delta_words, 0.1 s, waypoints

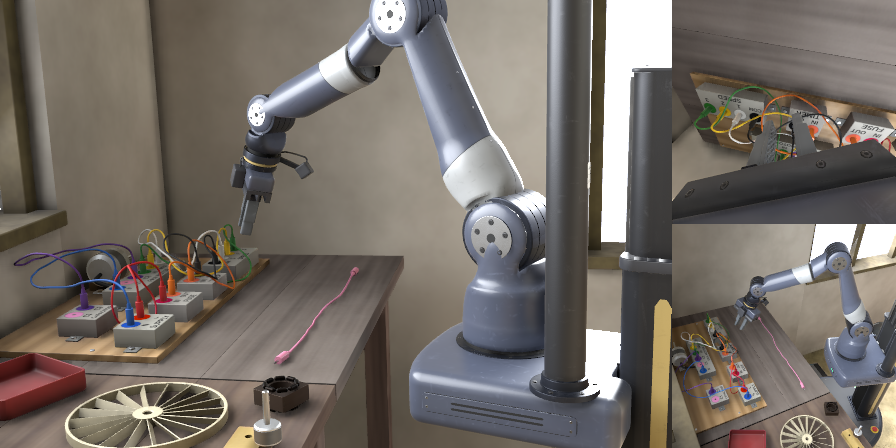R -183 319 1576, -28 94 20, 19 26 -95, 24. Base. Camera 458, -1 20 98, 100 4 0

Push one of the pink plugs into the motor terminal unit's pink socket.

R right 45 down 4 away 16 tipaway 8 ccw 10 tipright 12 B501500501
